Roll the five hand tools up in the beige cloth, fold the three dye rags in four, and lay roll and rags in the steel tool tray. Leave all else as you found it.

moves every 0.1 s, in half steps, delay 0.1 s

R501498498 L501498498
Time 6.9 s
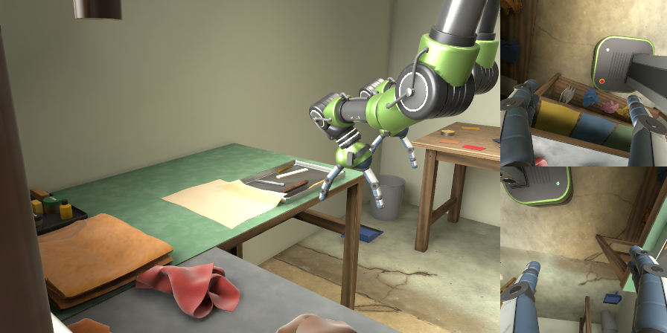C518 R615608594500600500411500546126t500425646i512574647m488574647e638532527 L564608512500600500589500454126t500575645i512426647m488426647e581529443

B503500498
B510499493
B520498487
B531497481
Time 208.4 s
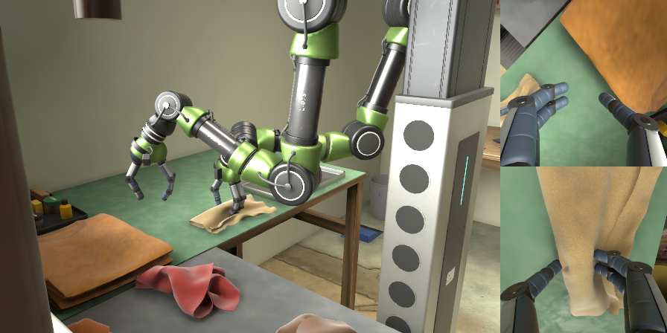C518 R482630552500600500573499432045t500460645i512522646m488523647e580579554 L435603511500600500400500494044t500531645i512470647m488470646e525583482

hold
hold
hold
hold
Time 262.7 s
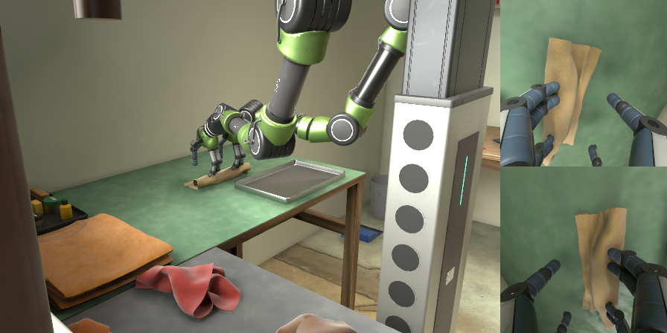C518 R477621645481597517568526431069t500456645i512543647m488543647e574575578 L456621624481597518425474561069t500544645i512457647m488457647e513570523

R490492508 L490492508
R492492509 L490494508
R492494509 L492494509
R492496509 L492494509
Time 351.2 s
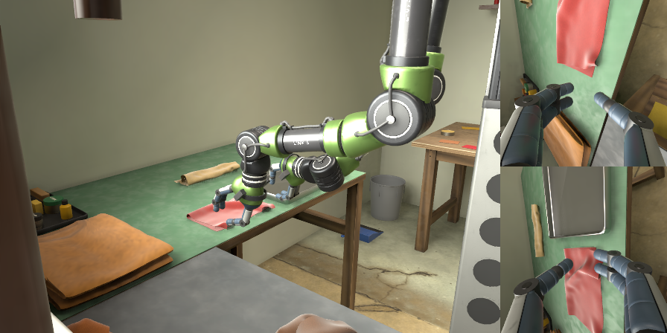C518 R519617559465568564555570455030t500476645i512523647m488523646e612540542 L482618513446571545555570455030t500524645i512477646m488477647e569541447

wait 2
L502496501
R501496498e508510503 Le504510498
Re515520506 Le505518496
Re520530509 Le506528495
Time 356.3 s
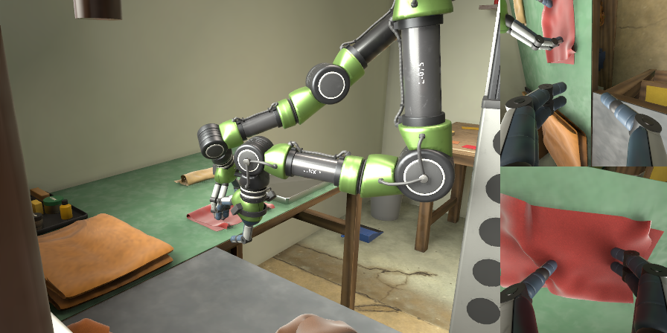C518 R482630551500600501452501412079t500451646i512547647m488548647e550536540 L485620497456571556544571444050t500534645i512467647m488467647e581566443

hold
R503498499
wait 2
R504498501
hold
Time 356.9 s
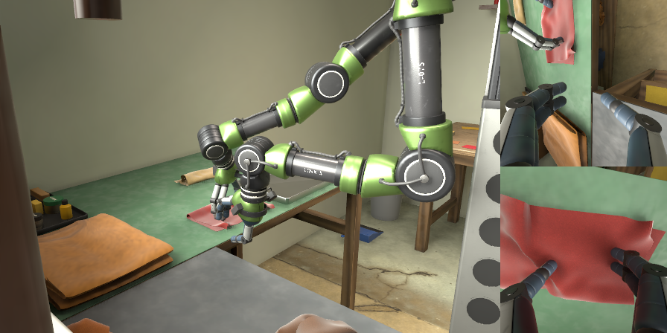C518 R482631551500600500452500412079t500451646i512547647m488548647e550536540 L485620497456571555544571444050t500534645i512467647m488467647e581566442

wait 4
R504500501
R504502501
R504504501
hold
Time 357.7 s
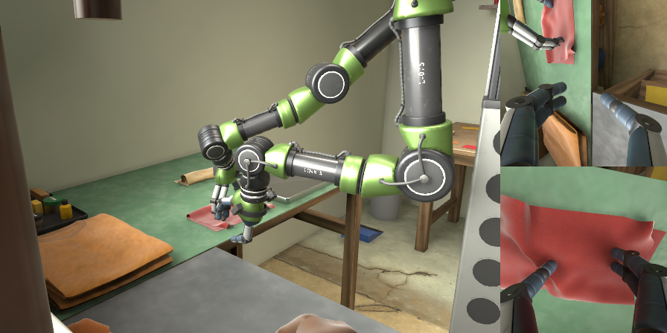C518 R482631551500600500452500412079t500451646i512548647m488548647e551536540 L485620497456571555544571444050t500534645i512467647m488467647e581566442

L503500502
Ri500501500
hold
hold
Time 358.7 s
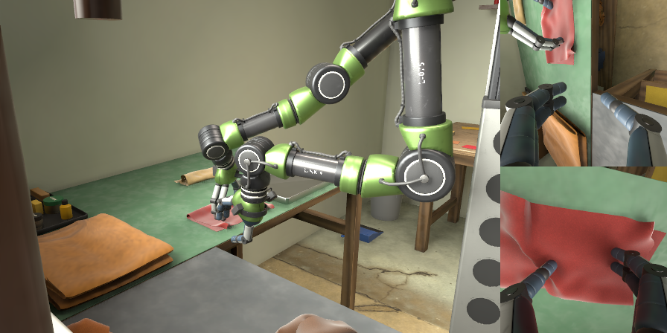C518 R481631551500600500456500410079t500451646i512548647m488548647e551537541 L485620497456571555544571444050t500534645i512467647m488467647e581566442

R507500500500466500500 L503498499
R504502501501464498500
R504502501501464498500
R503502502500464500500
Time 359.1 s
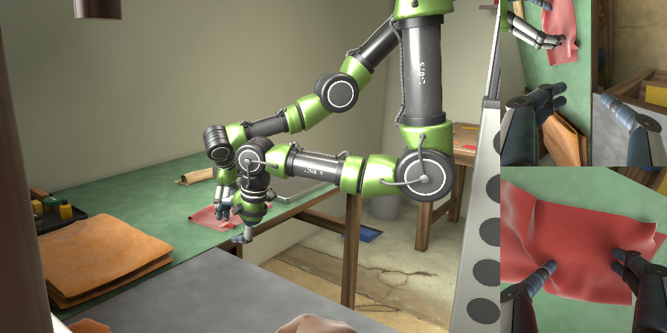C518 R482631551500600500472500404080t500451646i512549646m488548647e557543540 L485620497456571556544571444050t500534645i512467647m488467647e582566442

R504502501500466500500i500499500
R504502501502464501500
R504502501503464499500
R506502499502464501500
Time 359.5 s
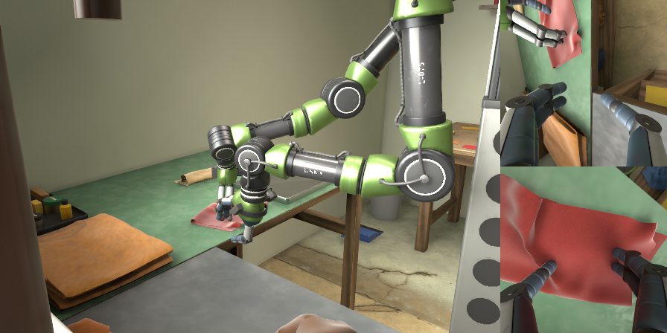C518 R482631551500600500492500400080t500451646i512549646m488548646e562547540 L485620497456571556544571444050t500534645i512467647m488467647e581566442

R507502500500464500500i500499500
R508502498500464500500
R508502498502464501500i500498500
R508502498502464501500
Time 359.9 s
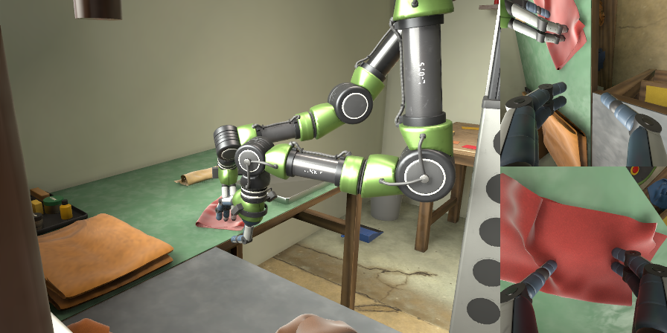C518 R482631551500600500512500401080t500451646i512549646m488548646e567551541 L485620497456571556544571444050t500534645i512467647m488467647e581566442

R508502498502464501500m500500501
R508504498501464498500i500499501
R507504500501464498500
R508504498502464501500
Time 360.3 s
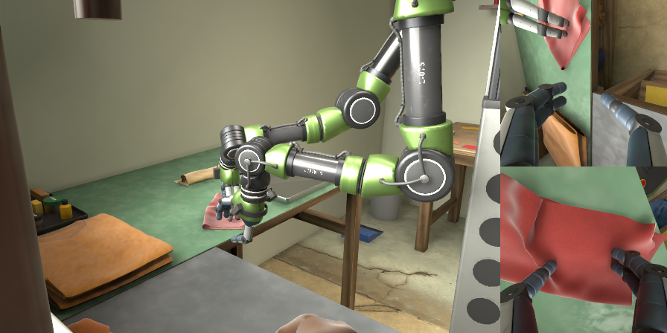C518 R483631551500600500532500405079t500451646i512548646m488548647e572554541 L485620497456571556544571444050t500534645i512467647m488467647e581566442

R510504500502464501500
R511504498502464501500
R514504497502466501500m500500499
R516504494502466501500
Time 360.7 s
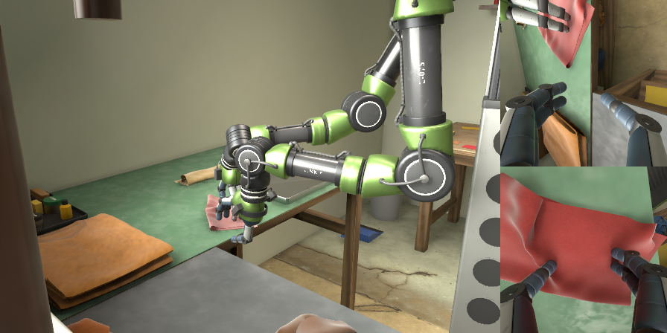C518 R483631550500600500550500413079t500451646i512548647m488548647e576557542 L485620497456571556544571444050t500534645i512467647m488467647e581566442

R517504492502464501500
R517502492502464501500m500501500
R517504492500464500500
R517504492500464500500
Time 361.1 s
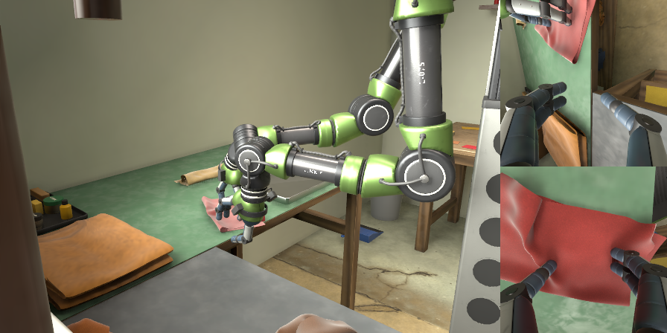C518 R485631549500600500566500425079t500451646i512547647m488547646e582559542 L485620497456571555544571444050t500534645i512467647m488467647e581566442

R517502490500466500500i500501500
R520502489502468501500
R521502488502474501500
R522504486502478501500i500502500
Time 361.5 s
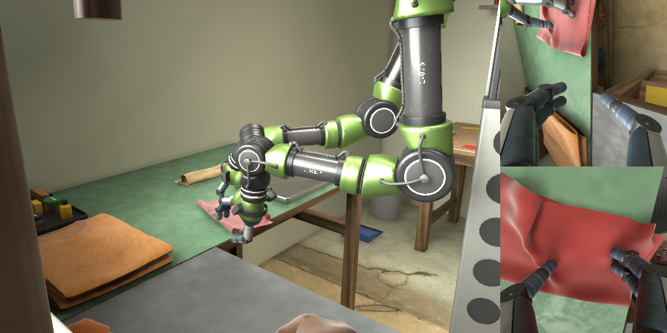C518 R487631548500600500579500439079t500451646i512547647m488548646e586561543 L485620497456571555544571444050t500534645i512467647m488467647e581566442

R522504486499482502500
R520504489499486502500
R516502491500490500500i500503500m500501501
hold
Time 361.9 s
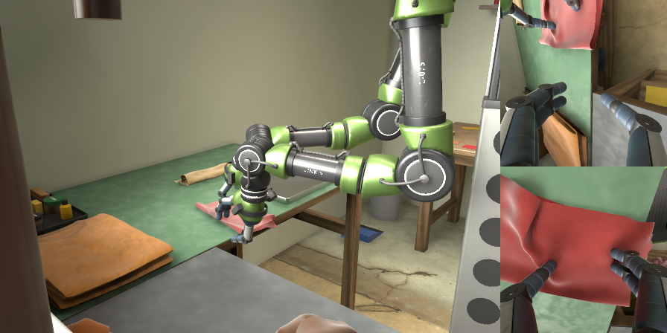C518 R490631546500600500585500448079t500451646i512547647m488548646e591563543 L485620497456571555544571444050t500534645i512467647m488467647e581566442

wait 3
Rm500502500
hold
R504504498
R508502496m500502500
R510502492
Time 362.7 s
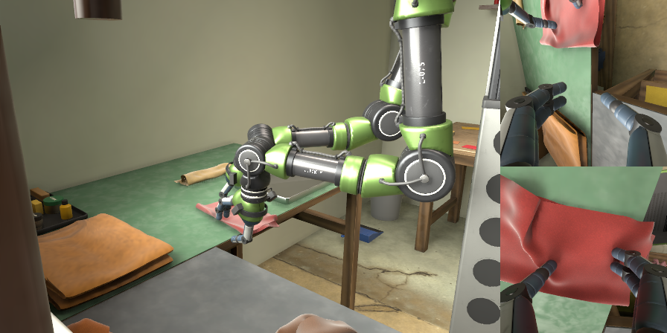C518 R491631545500600500587500450080t500451646i512549647m488547647e592563543 L485620497456571555544571444050t500534645i512467647m488467647e581566442

R511502491
R511502491m500502500
R511504491i500501500
R510502492i500500501m500502500
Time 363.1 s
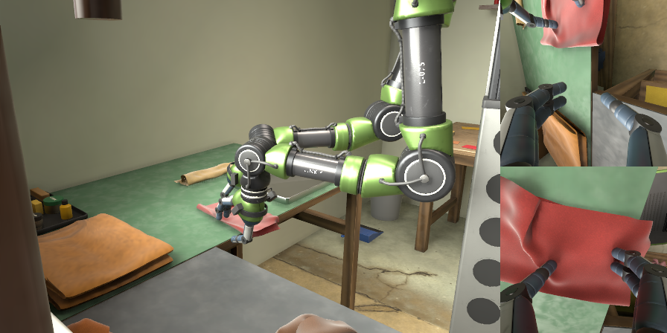C518 R492631544500600500587500450080t500451646i512549647m488548647e593563543 L485620497456571555544571444050t500534645i512467647m488467647e581566442

Ri500499500
hold
R504502498
Ri500501500
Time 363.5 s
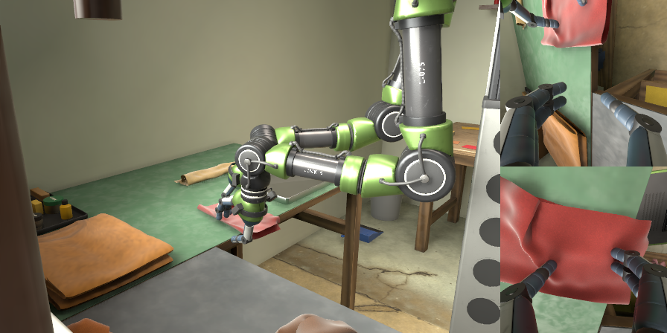C518 R493631543500600500587500450080t500451646i512548646m488548647e593563543 L485620497456571555544571444050t500534645i512467647m488467647e581566442

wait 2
R504496498t500508500i500491500m500492500 L506500502502502501500
R506490499t500512500i500488500m500488500 L509502504502504501500
R506474499t500512500i500488500m500488500 L519504508500508500500
R508462498501500503500t500501500i500499500m500499500 L525506513500512500500
R518458495504500508500t500507499i500494500m500495500 L530508513500514500500
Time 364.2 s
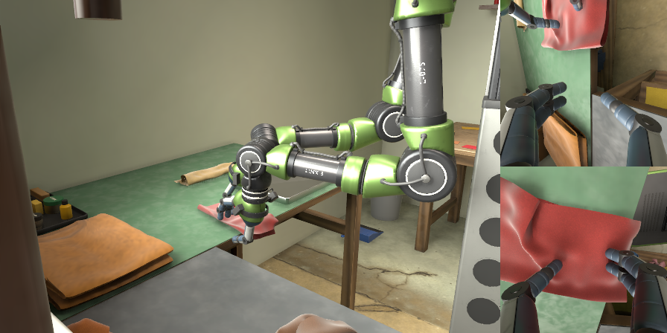C518 R493630543500600500587500450060t500461646i512538647m488539647e594564543 L486620498457570557542571444050t500534645i512467647m488467647e582566442

R532462493509500516500t500504500i500497500 L530508516500512500500
R546472490513500523500m500496500 L527508516500510500500
R557480488518502530500t500510498i500492499m500492499 L525508517500510500500
R561486489519502532500t500500501i500499500m500498500 L523508516500510500500
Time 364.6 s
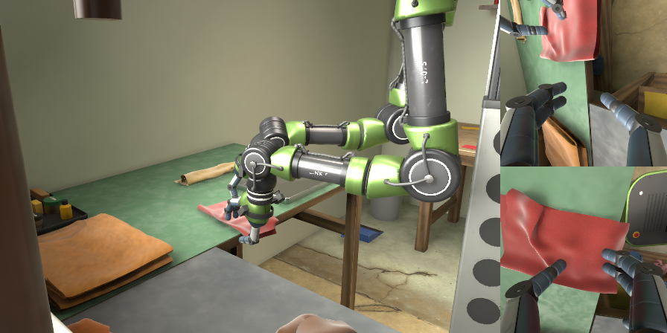C518 R497624542493600504586508450051t500466645i512534647m488535647e602565543 L491622500461571559538571441050t500534645i512467647m488467647e584565441

R562488487521502534500t500498500 L523508516500510500500
R562488487521502534500 L523508516500510500500
R563492485521502534500t500498500i500501500 L523508516500508500500
R560500483521502534500 L523508516500508500500
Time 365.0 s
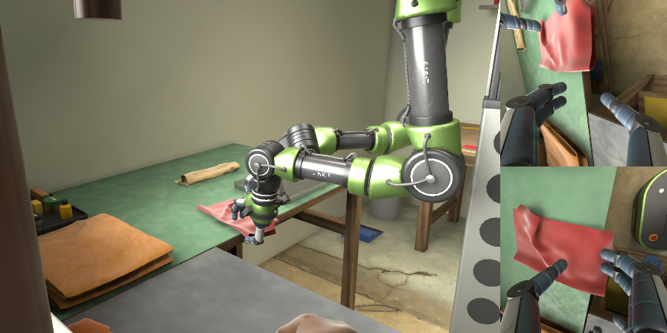C518 R507621540475596516582530451049t500467645i512533647m488532647e618567545 L495623503465571561535571439050t500534645i512467647m488467647e584565439

R558510479519502535500 L523508516500508500500
R555518477519500535500 L521508515500510500500
R553524473519500535500 L521508512502510501500
R550526474521500534500 L519506511502508501500
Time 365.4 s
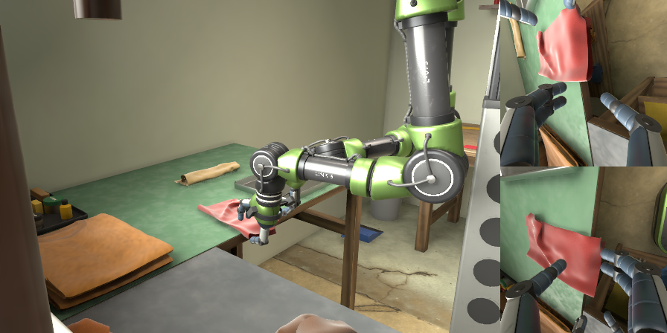C518 R516622537457586527574550455050t500466645i512533646m488533647e630567550 L498625506468571563532571437050t500534645i512467647m488467647e584565438

R546526476519502532500 L518506510500508500500
R535520481516502526500 L513504509
R526514487511500520500 L510504507500504500500
L507502505
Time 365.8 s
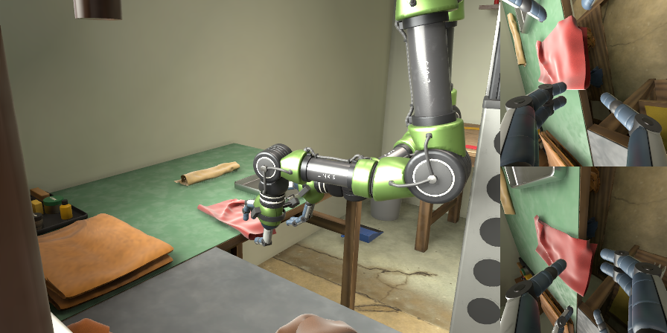C518 R523626533443574536563568461050t500466645i512533646m488533647e631566554 L501626508471571564529571436050t500534645i512467647m488467647e585565437

hold
hold
R503500499
hold
hold
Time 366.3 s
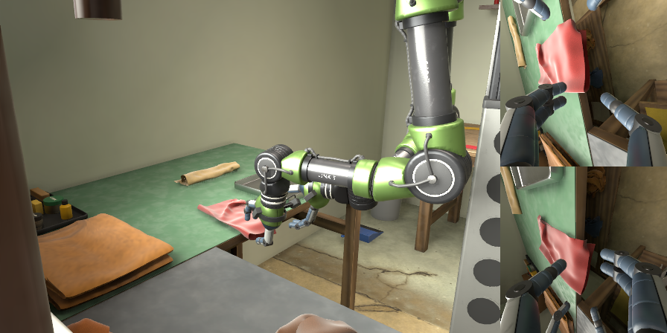C518 R525627532439570538560571463050t500466645i512533646m488533647e631566554 L502627508471570565528571436050t500534645i512467647m488467647e585565437

hold
hold
R500500500
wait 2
R497502501t500496500i500504500m500504500 L501500503t500504500i500496500m500496500
R496504502500502500500 L499502504
R491508503 L498508511
R487510505m500502500 L495512514
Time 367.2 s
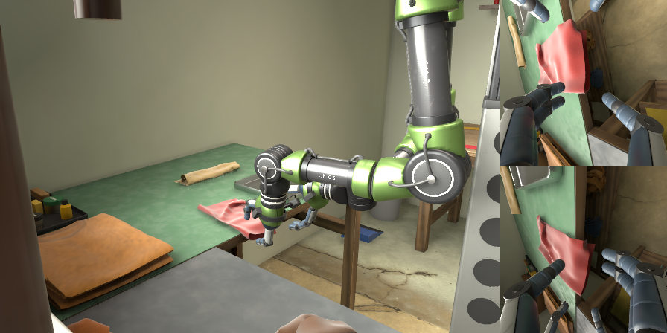C518 R524628533440570538560571463055t500463645i512536646m488535647e631566554 L502627509471570565528571436056t500537645i512464646m488464647e585565437

R483514508500502500500 L492516519500498500500
R481516506500504500500 L492516522
R480518508 L493518524
R480518508500504500500 L493518524498498499500
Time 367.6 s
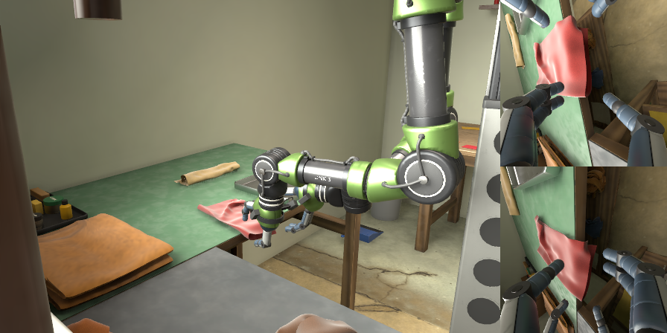C518 R521630534440570539559571462057t500462645i512537646m488537647e629567552 L500629512471570565529571436057t500538645i512463646m488464647e582565438

R480516508 L491518523
R482518509498504499500 L492518522500496500500
R484520509 L492520519
R485522507 L494522515
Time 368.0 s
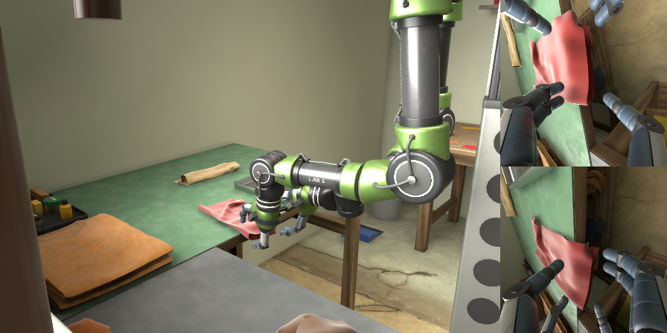C518 R518633535441571540558571460057t500462645i512537646m488537647e625567549 L499633516470571564530571436057t500538645i512463646m488464647e578566440

R489524505 L498524511
R493524503 L500524507
R496518502 L499520504
R499514502 L499514502
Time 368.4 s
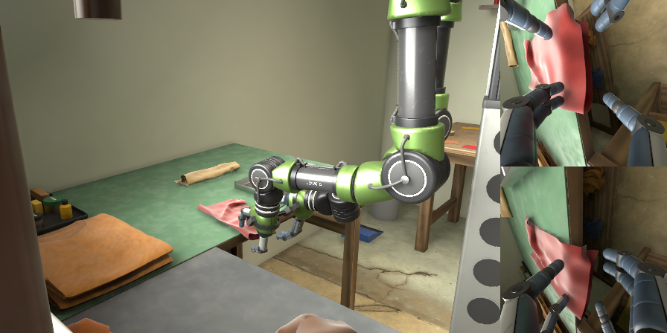C518 R516637536442571540558570460057t500462645i512537646m488537647e622567547 L498637518469571564531571436057t500538645i512463646m488464647e576566441

hold
hold
hold
hold
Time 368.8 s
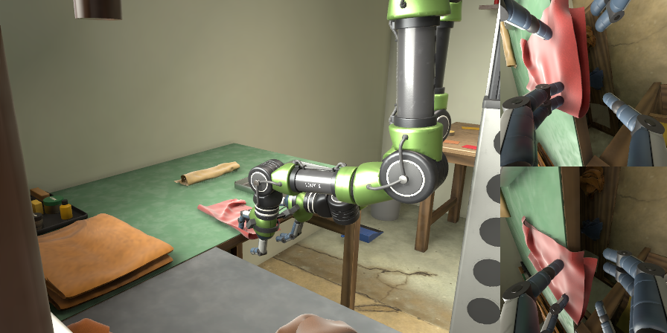C518 R515639536442571540558571460057t500462645i512537646m488537647e621567546 L498638518469571564530571436057t500538645i512463646m488463647e576567442

hold
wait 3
L501500503
R499500502
R497500505 L498498506
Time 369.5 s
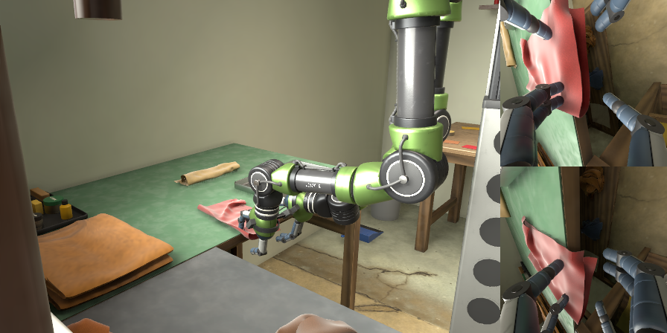C518 R515639536442571540558571460057t500462645i512537646m488537647e621567546 L498638518469571564530571436057t500538645i512463646m488463647e576567442

R497498508 L495498507
R496498509 L494498508
R495498511 L493500510
R493498510 L495500511
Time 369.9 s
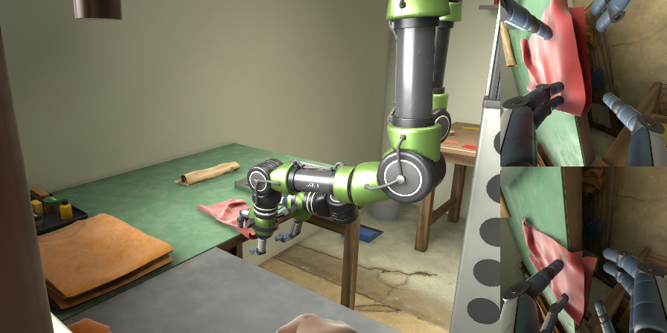C518 R515638537442571540559570460057t500462645i512537646m488537647e621567546 L497638519469571564530571436057t500538645i512463646m488463647e575567442

R494498508 L493500510
R495498507 L494498508
L497498505
hold
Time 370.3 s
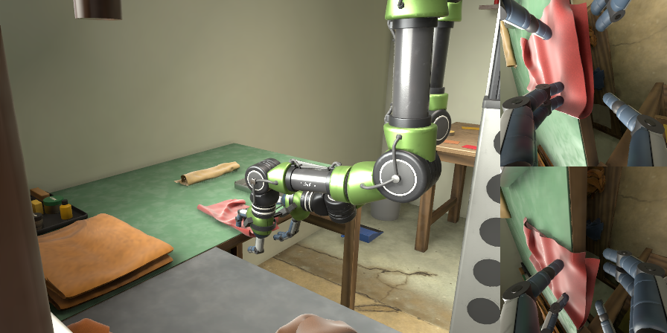C518 R514638539442571540559570460057t500462645i512537646m488537647e621567546 L496638521469571564530571436057t500538645i512463646m488463647e573567444

hold
hold
R501498503 L502498501
R499496504502500501500 L502496501
R497492508 L499492502
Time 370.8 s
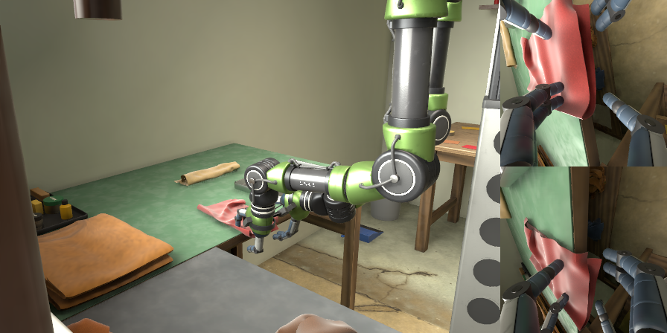C518 R513638540442571540558571460057t500462645i512537646m488537647e621567546 L495638521469571564530571436057t500538645i512463646m488463647e573567444

R494490508502498501500 L497490505498500499500
R490492510 L493490510
R489494512 L491492513
R490490510 L492490512
